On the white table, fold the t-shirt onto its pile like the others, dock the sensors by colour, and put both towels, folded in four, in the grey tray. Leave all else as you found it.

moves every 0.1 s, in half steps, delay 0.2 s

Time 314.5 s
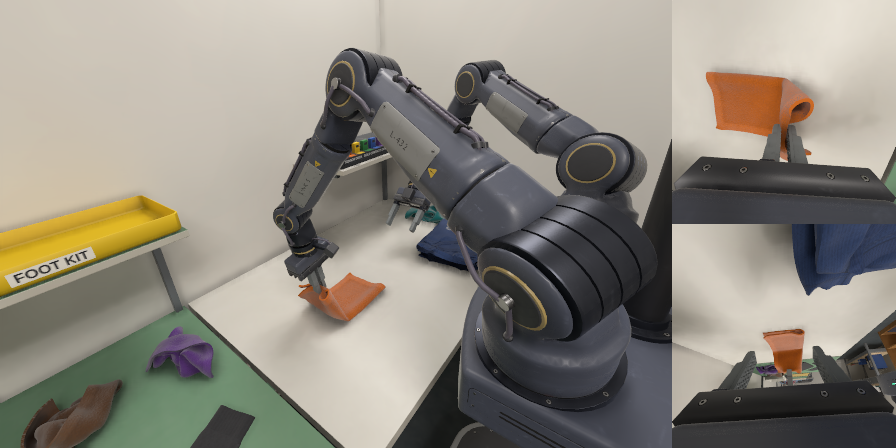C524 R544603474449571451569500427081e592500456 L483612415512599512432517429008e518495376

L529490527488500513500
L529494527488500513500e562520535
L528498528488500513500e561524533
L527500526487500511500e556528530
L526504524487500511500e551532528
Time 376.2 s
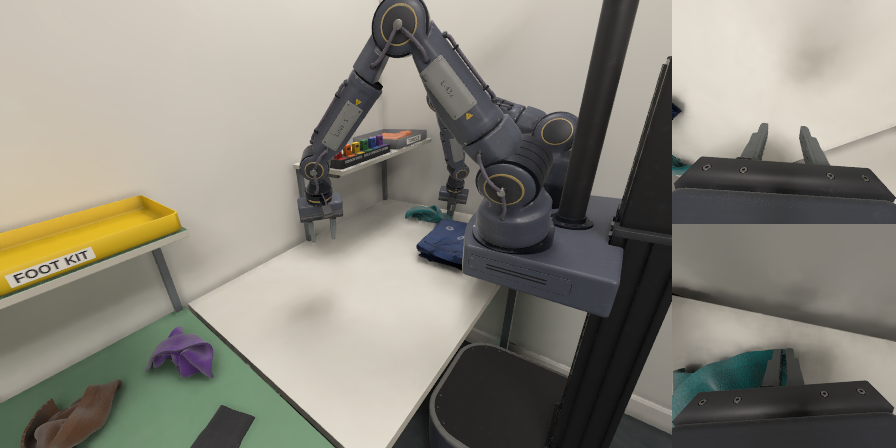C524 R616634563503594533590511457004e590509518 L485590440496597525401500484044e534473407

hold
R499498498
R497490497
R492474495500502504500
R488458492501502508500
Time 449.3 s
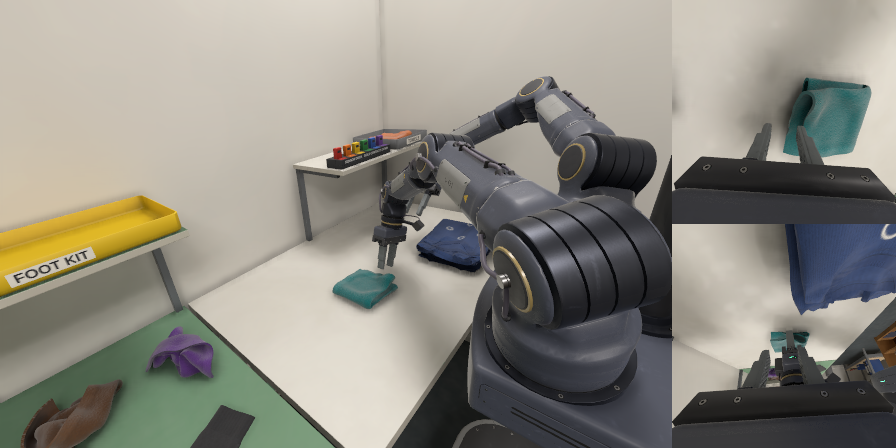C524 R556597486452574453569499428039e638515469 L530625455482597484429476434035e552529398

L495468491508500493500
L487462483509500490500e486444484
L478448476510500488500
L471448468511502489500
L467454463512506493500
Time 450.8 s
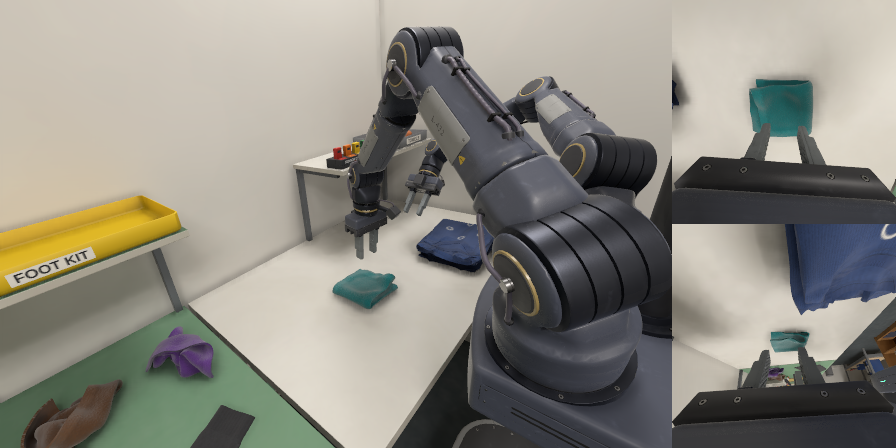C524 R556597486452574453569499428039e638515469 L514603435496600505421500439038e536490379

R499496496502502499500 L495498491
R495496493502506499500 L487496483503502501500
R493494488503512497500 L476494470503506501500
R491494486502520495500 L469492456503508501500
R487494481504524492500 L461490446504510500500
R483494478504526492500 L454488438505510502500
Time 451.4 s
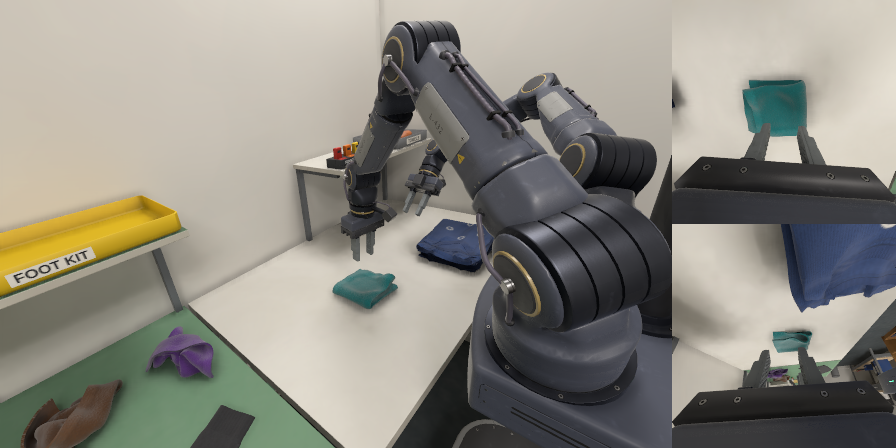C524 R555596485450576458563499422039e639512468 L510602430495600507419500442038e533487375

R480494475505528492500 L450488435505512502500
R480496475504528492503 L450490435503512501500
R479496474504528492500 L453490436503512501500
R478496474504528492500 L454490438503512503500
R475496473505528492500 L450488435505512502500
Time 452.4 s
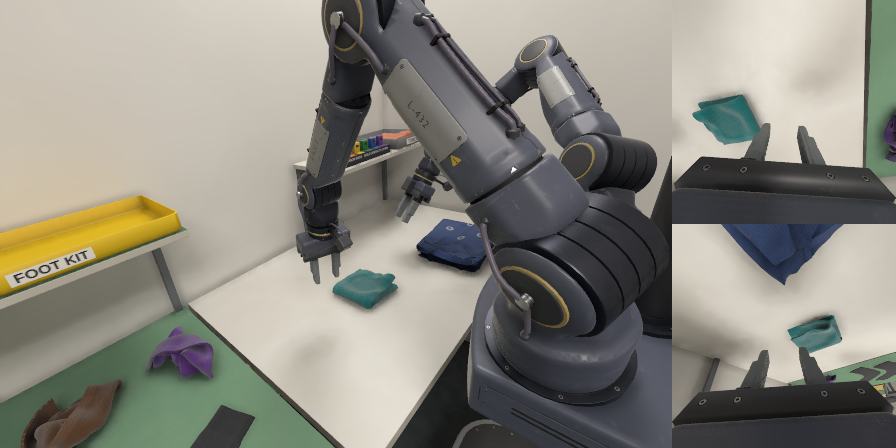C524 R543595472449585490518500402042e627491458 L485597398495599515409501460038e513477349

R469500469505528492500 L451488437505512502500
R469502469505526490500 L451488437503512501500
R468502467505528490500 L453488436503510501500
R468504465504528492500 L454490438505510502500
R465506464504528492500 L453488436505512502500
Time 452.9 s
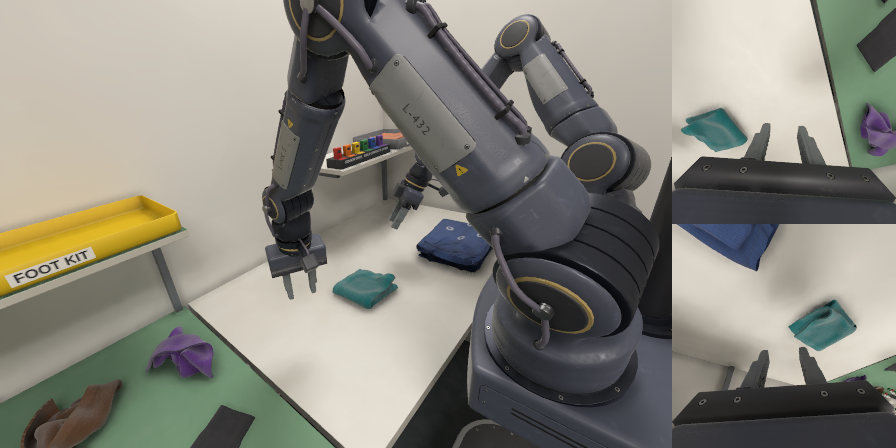C524 R536596465455589505493502400042e606481447 L472594383495598519405501469038e506475333

R463512463504528492500 L452488435505512502500
R460512462505528492500 L454488438503512501500
R459514460505528492500 L454490440503510501500
R459516458505526492500 L459490447503510501500
R458518456505526492503 L465490451503510503500
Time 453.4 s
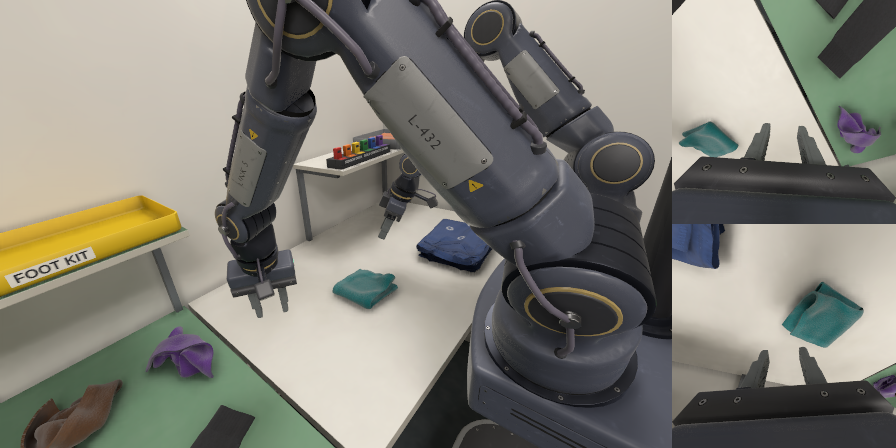C524 R526599455464592519469507405042e580477426 L460592367496597523402501480038e501476317

R458518456504528492500 L477492466
R457520454504528492500 L485494478503504501500
R455524455504528492500
R455526453505526492500 L499498498
R453526449505528492500 L503498501
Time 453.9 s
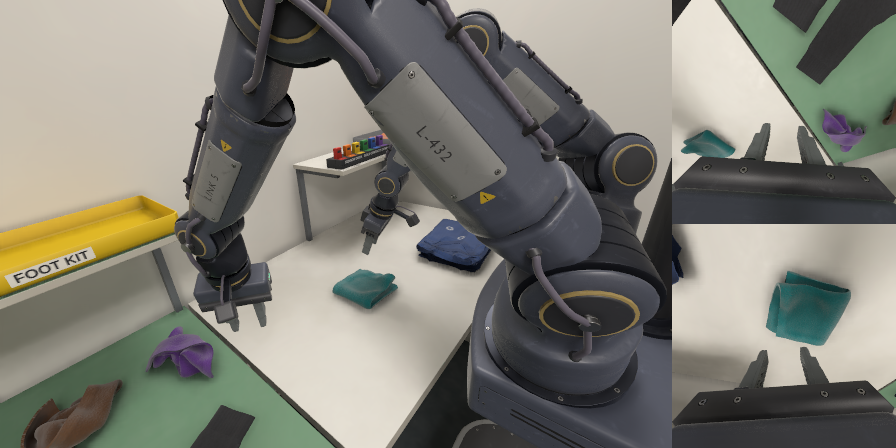C524 R514605444477593529447514416045e560485397 L453590358496596526401500485038e500478310

R454526451504526494500
R455524453502524495500
R462522461502522495500
R474516469502516495500
R485510482501510497500
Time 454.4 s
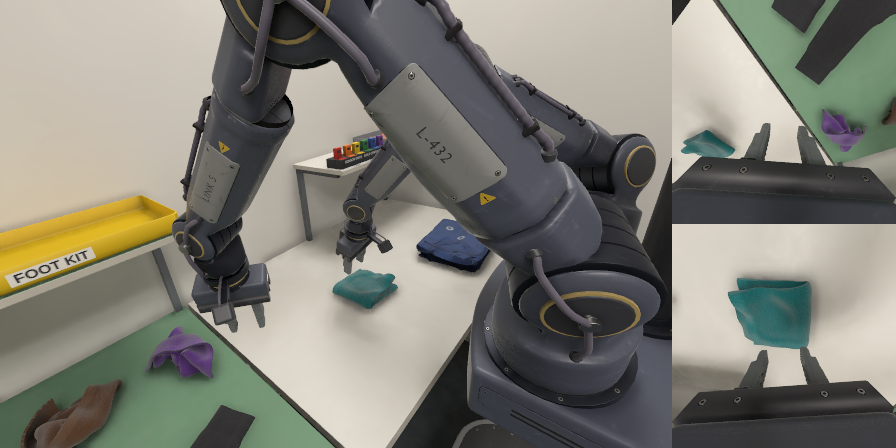C524 R502612431491593536431520431045e550501375 L453590359496596526401500485038e500477311

R495502493
hold
R502498499
hold
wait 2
R503498503 L503498503
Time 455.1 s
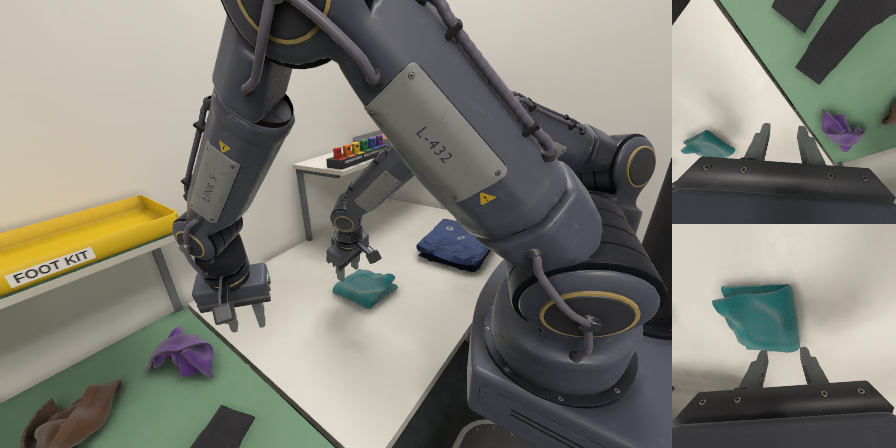C524 R500613429494593537428522434045e549505372 L453590359496596526401500485038e500477311

R504498505 L505498502
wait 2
L503498501
hold
R503502501
R503508501
R502518499
R502528499
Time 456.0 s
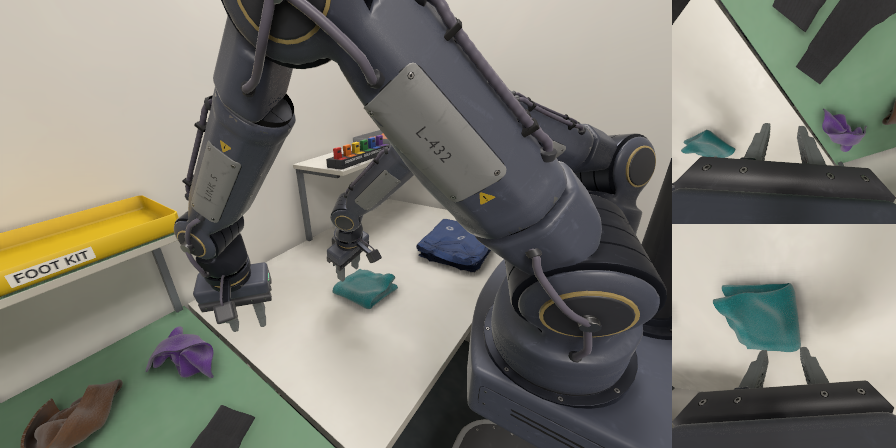C524 R500613430494593537428522434045e548505372 L454590359496596526401500485038e500477311

R503536501
R504540500
R503542501500500500500
R504542499
R502540499
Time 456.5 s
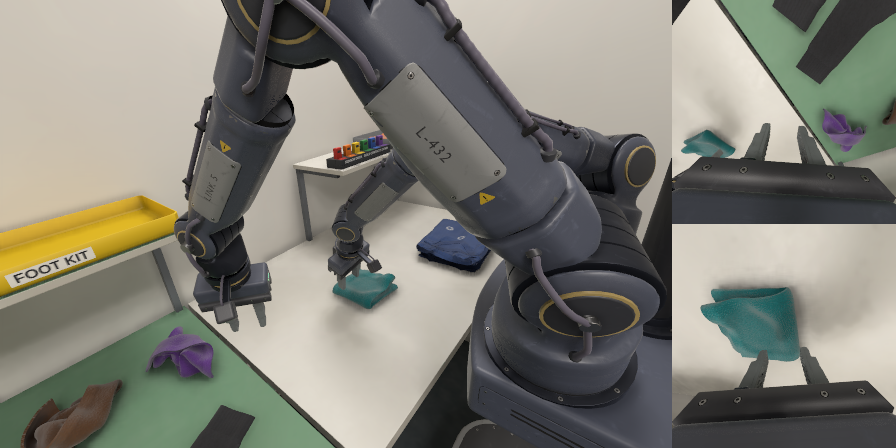C524 R500622430494593537428522434045e546512373 L454590359496596526401500485038e500477311

R502538499
R503532501
R503522501
R502512499
R502504499
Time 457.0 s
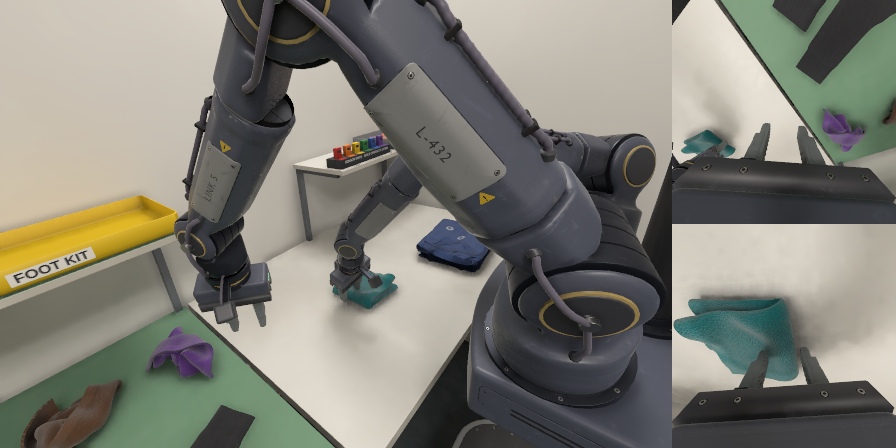C524 R500632430494593537428522434045e543519374 L454590359496596526401500485038e500477311

hold
hold
R503502501
R505502502502500499494
R506502504
R508500505503502497488
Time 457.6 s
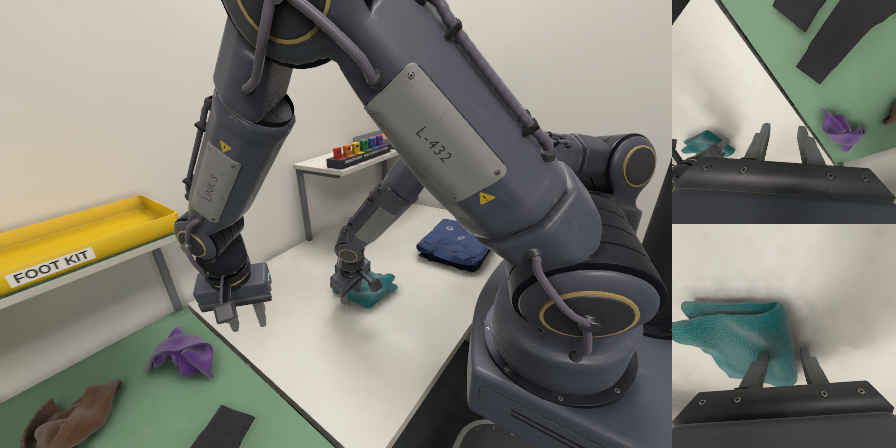C524 R500633430494592538428522434045e543520374 L454590359496596526401500485038e500477311

R509500507506504493500
R507500506506504493490
R508500505508504493500
R508500505508504493490
R508500505510504492490
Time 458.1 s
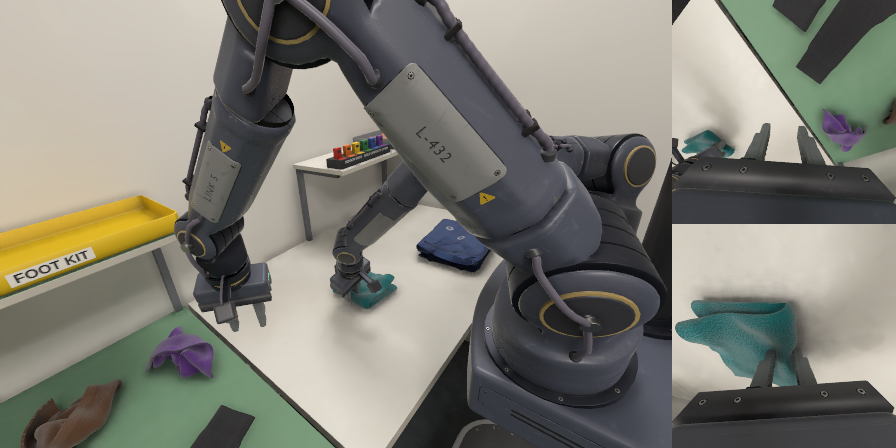C524 R501633431500591542428529437026e543523371 L454590359496596526401500485038e500477311

R506500504510504492496
R508500505511504489500
R508500504509504490493
R506502504506504493493
R505502502503502497495
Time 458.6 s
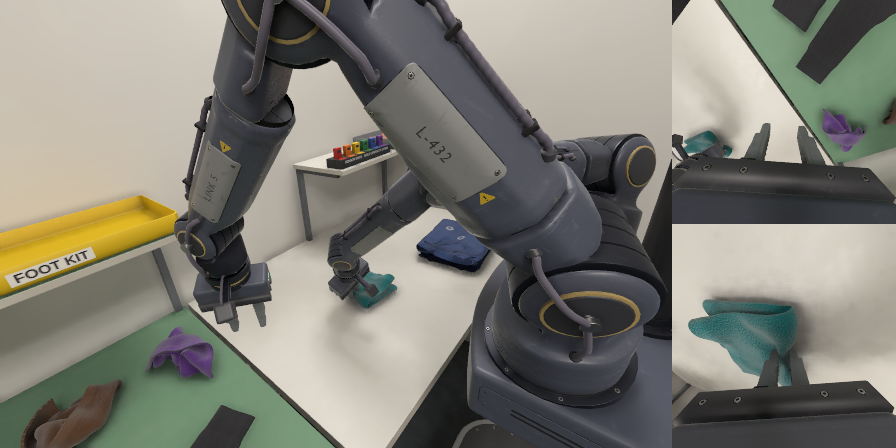C524 R502633432508586550429540442010e543529366 L454590359496596526401500485038e500477311

R505502502501500497495
R504500500502500499500
hold
hold
R505496502
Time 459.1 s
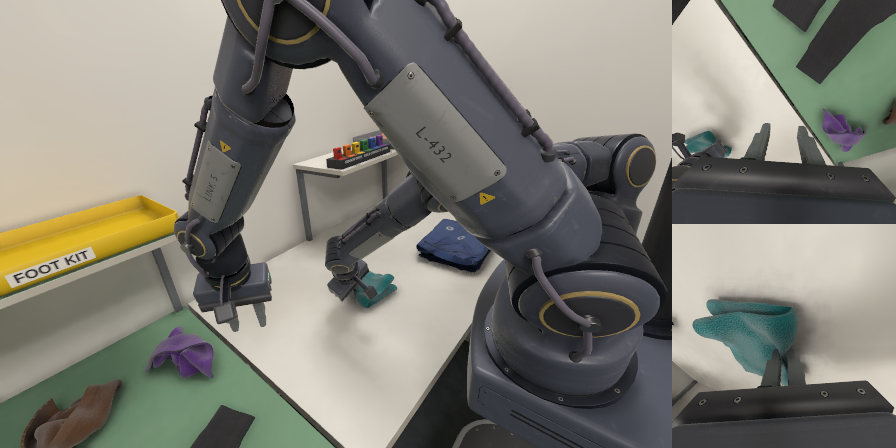C524 R503633432510585551429542444008e543531365 L454590359496596526401500485038e500477311

R506488504498500501500
R509472507
R513458512496500501500
R516448513497498503500
R519444516497498503500
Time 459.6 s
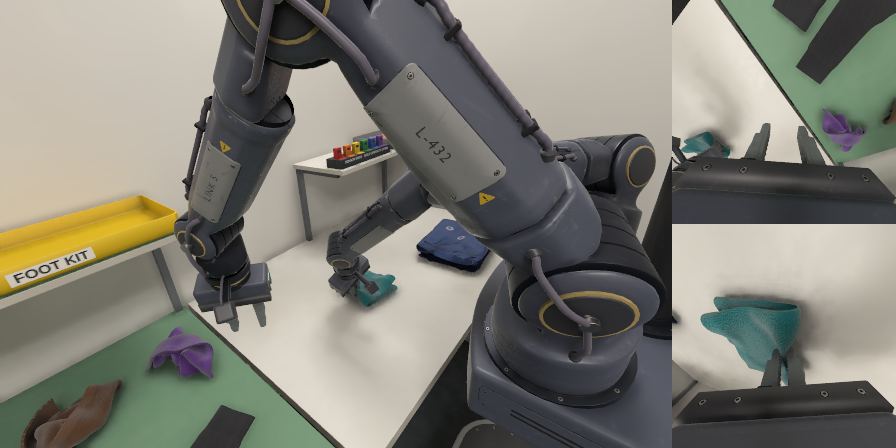C524 R504628433509586550428540443008e544525366 L454590359496596526401500485038e500477311

R522442518497498503500
R525442521495498504500
R527446522495498504500
R528446524496498506500
R527444522496498506500
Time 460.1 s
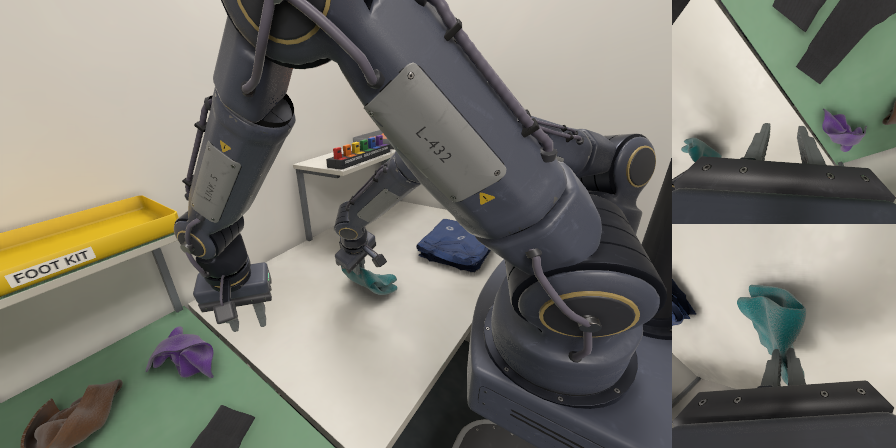C524 R509614438505589546428535440008e548509370 L454590359496596526401500485038e500477311

R526444518495498504500
R523442517495498504500
R521442516495498504500e528448517
R520446514495498504500e529454515
R517452511495498504500e526460514
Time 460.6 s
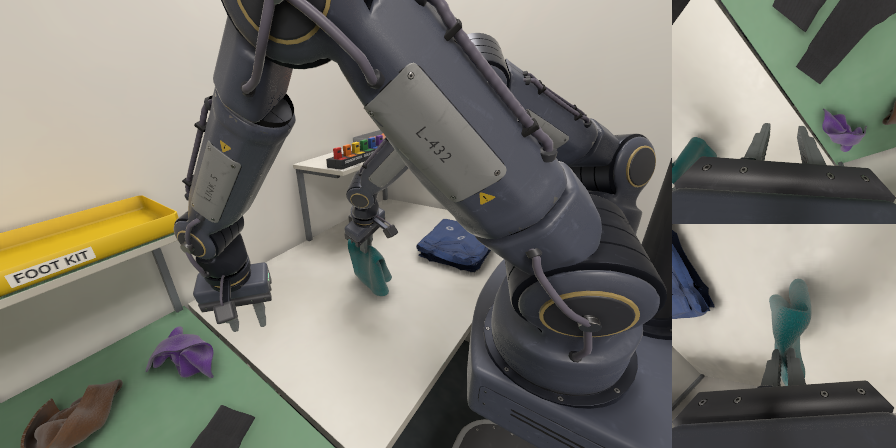C524 R515599443500590543428530437008e554494375 L454590359496596526401500485038e500477311

R514466508
R508478504
R504490500
R502494499499500503500
hold
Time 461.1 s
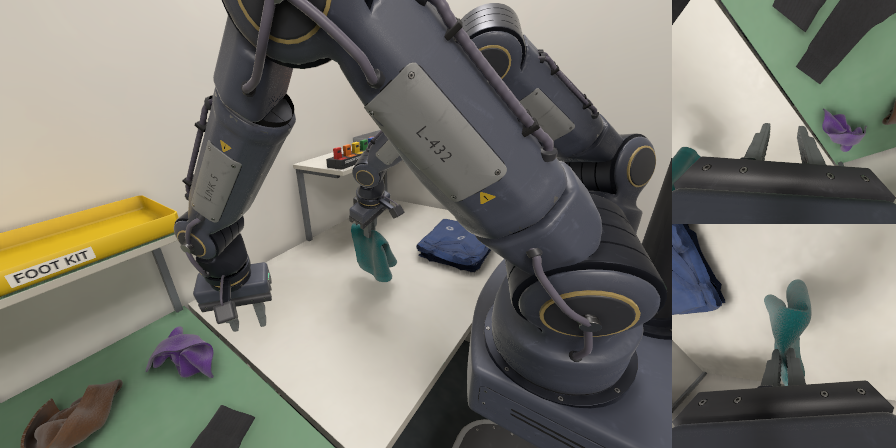C524 R517592445498591541428527436008e559487377 L454590359496596526401500485038e500477311

hold
hold
hold
hold
hold
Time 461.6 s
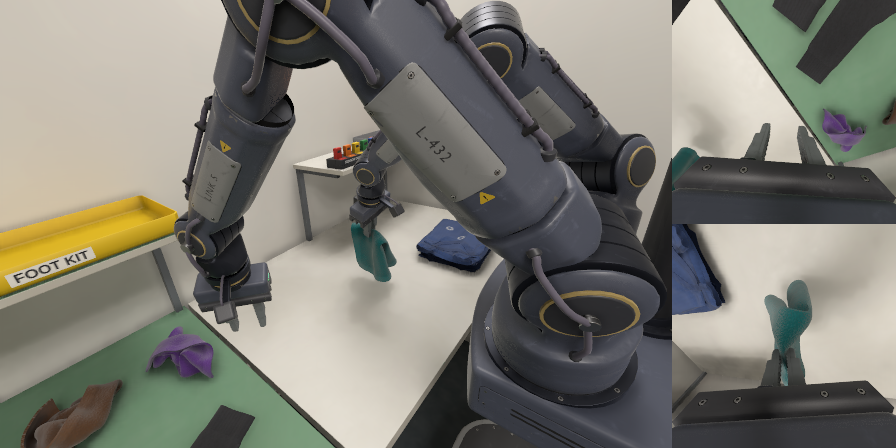C524 R517592445498591541428527436008e559487377 L454590359496596526401500485038e500477311

hold
hold
hold
hold
hold
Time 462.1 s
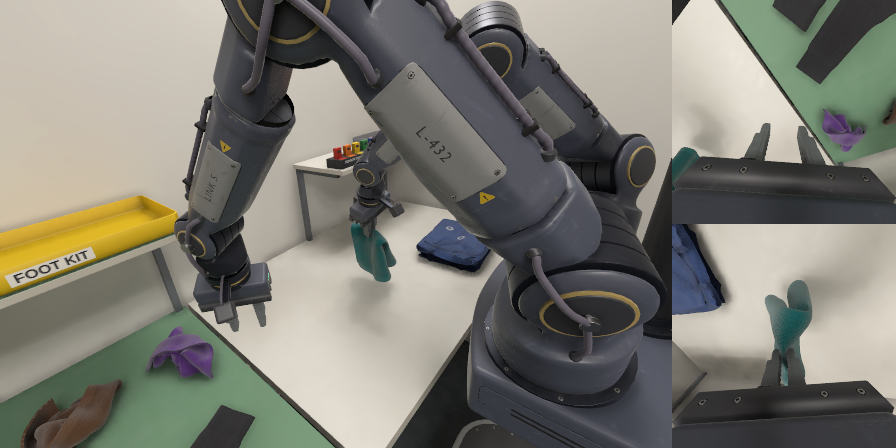C524 R517592445498591541428527436008e559487377 L454590359496596526401500485038e500477311

hold
hold
hold
hold
hold
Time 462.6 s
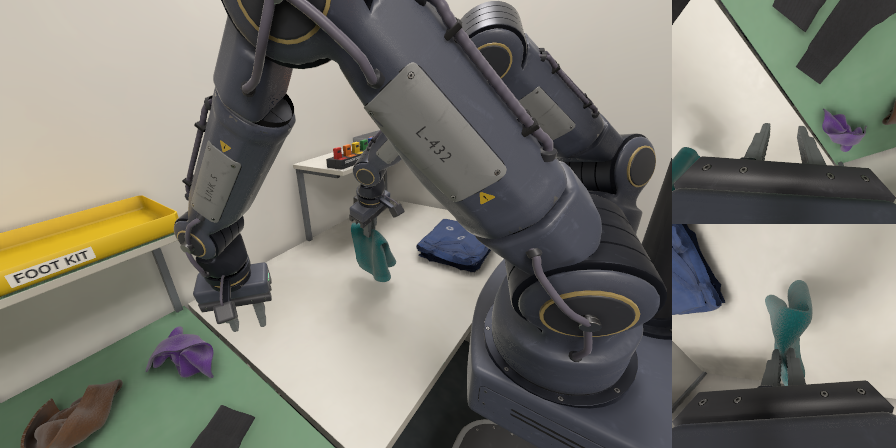C524 R517592445498591541428527436008e559487377 L454590359496596526401500485038e500477311

hold
hold
hold
hold
hold
